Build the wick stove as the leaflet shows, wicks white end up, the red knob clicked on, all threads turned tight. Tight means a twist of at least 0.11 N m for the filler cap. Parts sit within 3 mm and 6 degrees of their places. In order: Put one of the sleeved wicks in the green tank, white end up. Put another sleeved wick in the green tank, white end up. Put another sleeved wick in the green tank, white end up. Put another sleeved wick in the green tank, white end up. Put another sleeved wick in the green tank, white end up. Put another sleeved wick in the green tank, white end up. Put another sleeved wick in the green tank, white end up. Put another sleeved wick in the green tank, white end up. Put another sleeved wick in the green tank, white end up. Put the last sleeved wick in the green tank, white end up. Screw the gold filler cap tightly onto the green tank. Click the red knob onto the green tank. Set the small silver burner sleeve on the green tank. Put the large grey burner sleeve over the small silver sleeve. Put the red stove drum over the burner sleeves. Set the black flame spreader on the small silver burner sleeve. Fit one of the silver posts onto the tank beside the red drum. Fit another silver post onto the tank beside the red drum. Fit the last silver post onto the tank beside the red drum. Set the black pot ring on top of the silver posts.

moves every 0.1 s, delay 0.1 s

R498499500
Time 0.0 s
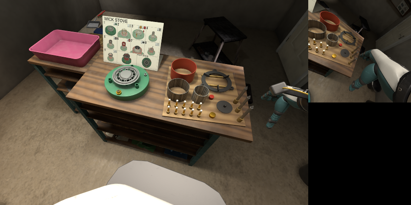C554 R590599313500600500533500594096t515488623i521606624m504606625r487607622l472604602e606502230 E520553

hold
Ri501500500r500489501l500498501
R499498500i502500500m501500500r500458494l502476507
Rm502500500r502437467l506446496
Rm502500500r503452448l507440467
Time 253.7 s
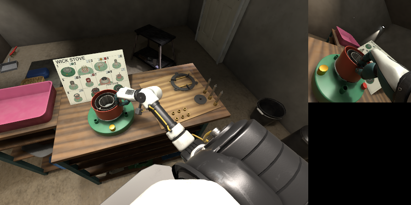C552 R448649365454588513417452528000t515541624i523552625m507553625r490543556l479542551e534627288 E461552

hold
hold
R499500499500500500500t501529485i496483492m498482488
Rt500511497i499494498m499494497
Rt500499500i500501500m500501500
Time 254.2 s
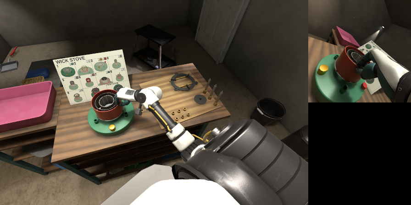C552 R448649365454588513417452528000t515541624i523552625m506553625r490543556l479542551e534627288 E461552

Rt500497500i500503500m501503500
R500500498500500500500t500495499i500504499m500504499
Rt500493500i500507499m500507499r500499502l500498502
Ri500507499r500498506l501497503
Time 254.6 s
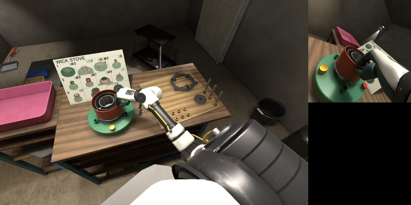C552 R448649365454588512417452528004t516537624i524556626m507557626r490543556l479542551e534627288 E461552

Rt499498501i500503500m500503500r500499504l500498505
R499497500
R499490500i500500501m500499500r500500502l500499503
R500481500t500495500i500506501m500505500l501500502
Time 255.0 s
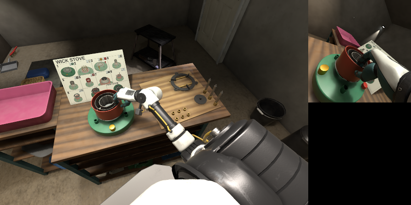C552 R448649365454588512417452528014t515532624i524561625m507562625r490541561l478539556e534627288 E461552

R506478502500501499500t500494500r500500502
R516482506499503498500i500504500r500500502l500500502
R532492513499506496500r500500502
R545502519498509495500r500500502
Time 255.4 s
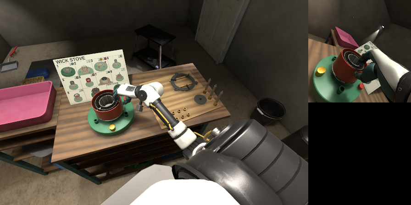C552 R451643367455588513417453530024t515527624i524566626m507566625r490541563l479539558e537626290 E461552

R555510522497511493500
R558514522496512494500r500499501
R558516522496513494500r500499501
R558518522496513494500
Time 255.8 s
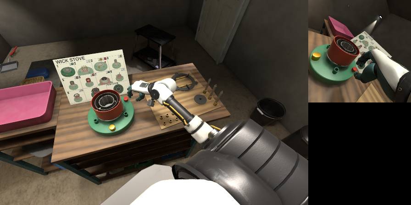C552 R473647376465592515419462545025t515527624i524567626m507567625r490541566l478538559e558617295 E461552

R557519522495513494500
R558520521495514494500
R558520521495514494500
R558521521495514494500
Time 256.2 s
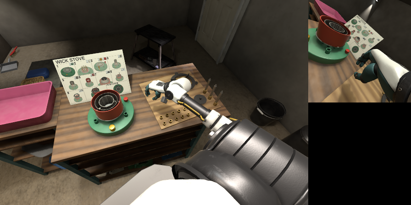C552 R493653383473595514425470559025t515527624i524567626m507567625r490540566l478538559e569610297 E461552

R558520521495514495500
R559519520495515495500
R560518519495515494500
R560516518496515494500
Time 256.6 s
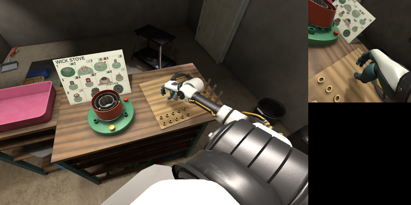C552 R516662391482598511436479574025t515527624i524567626m507567625r490540566l478538559e576603299 E461552

R560515517496515494500
R562513516496515495500
R563511515495516495500
R563509514495517495500
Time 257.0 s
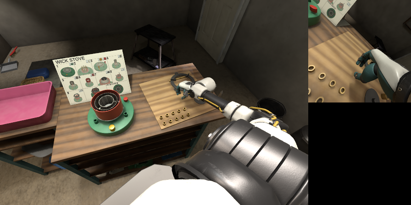C552 R540669398491599508450488586025t515527624i524567626m507567625r490540566l478538559e580598301 E461552

R562508511495517495500
R558507508496516495500
R547507505496513496500
R534507503497510497500
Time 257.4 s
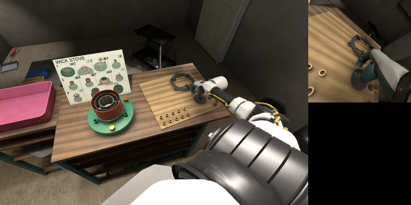C552 R564673403497600503470497595025t515527624i524567626m507567625r490540566l478538559e580595304 E461552

R517504500498506499500
R506501499
hold
hold
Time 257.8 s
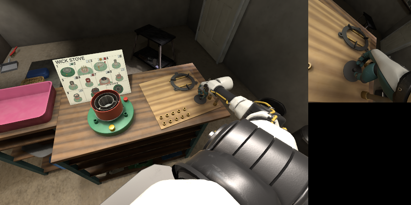C552 R574675404499600499479500598025t515527624i524567626m507567625r490540566l478538559e578596306 E461552

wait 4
R498497499
hold
hold
hold
R499503499501500499500
R499508499
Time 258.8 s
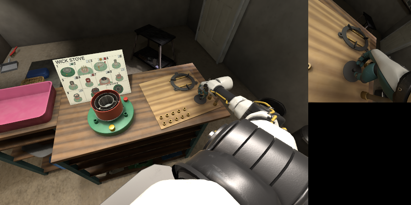C552 R574675404499600500479500598025t515527624i524567626m507567625r490540566l478538559e577596306 E461552

R499512499
R499512499
R499511499
R499509499
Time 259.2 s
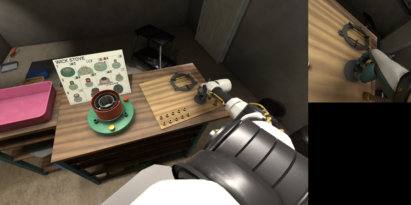C552 R574679404500600500479500598025t515527624i524567626m507567625r490540566l478538559e574599307 E461552

R498504498
R498501498
hold
Rt500506500i500494500m500495500
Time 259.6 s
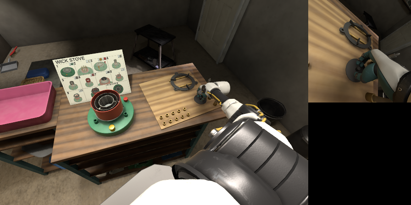C552 R574682404500600500479500598025t515527624i524567626m507567625r490540566l478538559e570601308 E461552

R499497498
Rt500505500i500494500m500495500
Rt500505500i500494500m500495500
Rt500505500i500494500m500495500
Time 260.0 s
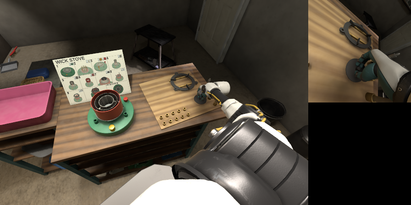C552 R574682404500600500479500598014t515532625i524561626m507562625r490540566l478538559e571601308 E461552

Rt500505500i500494500m500495500
Rt500502499i500498499m500499499
Rt501506497i499497498m499498498r500500499l501501499
Rt501511496i499495498m499496498r500500497l501501498
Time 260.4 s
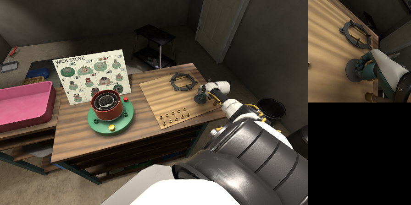C552 R574682404500600500479500598008t515535625i524556626m507558626r490540566l478538559e571601308 E461552

Rt501512496i499494498m499495498l501500497
Rm500495498r500500497l501500497
Rr500500497
Rm500494498r500500497l500500498
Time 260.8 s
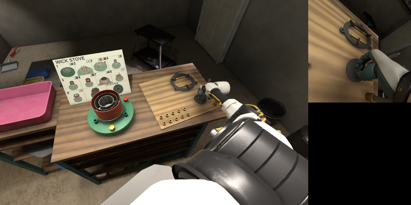C552 R574682404500600500479500598005t515536624i524555625m506558625r490540563l479539556e571601307 E461552

Ri498495498r500500497l500500498
hold
Rr500501497l500501498
hold
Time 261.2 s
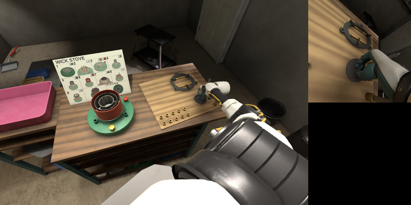C552 R574682404500600500479500598005t515536624i524555625m506558625r490540559l479539554e571601307 E461552

hold
R499497498r499501499l500501499
hold
hold
R492489499500499500500r500501499l500501499
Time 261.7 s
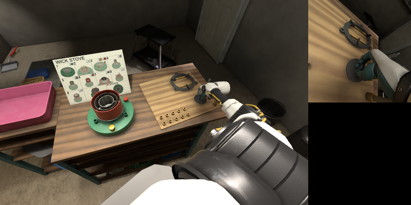C552 R574682404500600500479500598005t515536624i524555625m506558625r490541557l478541552e571601307 E461552

R483481499499497500500
R467477500499493500500
R451478499498489500500
R439479498498487500500
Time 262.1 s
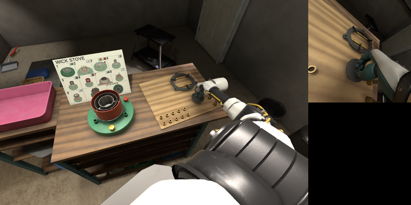C552 R566677405500600499473501596005t515536624i524555625m506558625r490542556l478542551e573599306 E461552

R435479497498487500500
R436479495498487500500
R437478494498487500500
R437476492499488500500
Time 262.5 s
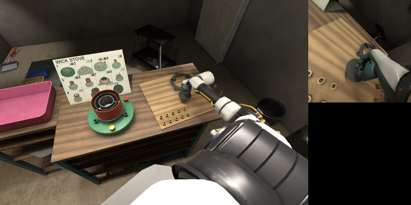C552 R542670403501600497457503590005t515536624i524555625m506558625r490542556l478542551e570602306 E461552

R438475491500489500500
R438473489500489500500
R439472488500489500500
R440470487501490500500
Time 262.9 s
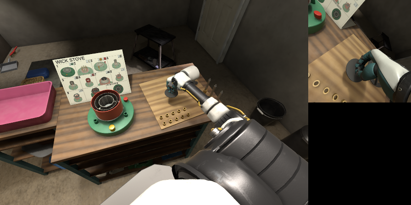C552 R519661400502600497444504583005t515536624i524555625m506558625r490542556l478542551e562607307 E461552

R441470486501491500500
R441470486501492501500
R441470485501493501500
R441470484502494501500
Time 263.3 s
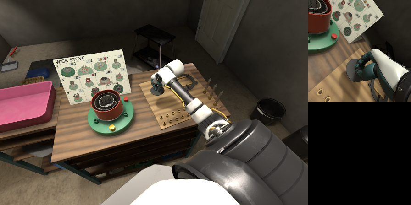C552 R496650395502600498435502576005t515536624i524555625m506558625r490542556l478542551e550613308 E461552

R441472483502494501500
R440475481501494502500
R440478480500494502500
R439481479500494501500
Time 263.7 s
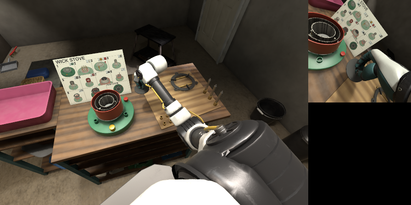C552 R474640389500600500429500570005t515536624i524555625m506558625r490542556l478542551e530618307 E461552

R439484478500493501500
R438489476500493501500
R439493475499492501500m500494496r500501500
R441497474500492500500
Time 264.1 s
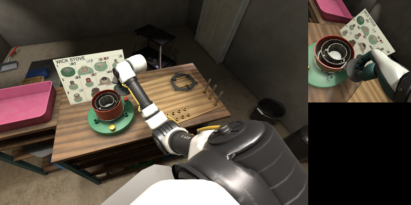C552 R451636381499600500423499564005t515536624i524555625m506558625r490542556l478542551e508618303 E461552

R445500475500492499500
R457505478501493499500
R469507483501495500500
R485506490501497500500
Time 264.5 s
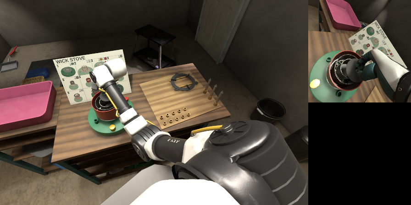C552 R432637373500600500417500556005t515536624i524555625m506558624r490543556l478542551e491614296 E461552

hold
R500499499
hold
hold
